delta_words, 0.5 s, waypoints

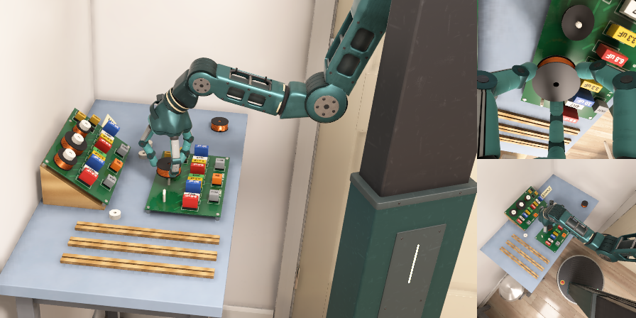R -98 876 1401, 0 100 0, 98 0 -21, 51, tips 0 -34 152, 29 17 152, -28 16 152. Base. Camera 949, 4 52 85, 100 -7 0

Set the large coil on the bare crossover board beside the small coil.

R right 1 down 13 away 2 close 15t500518494i478485490m522488490
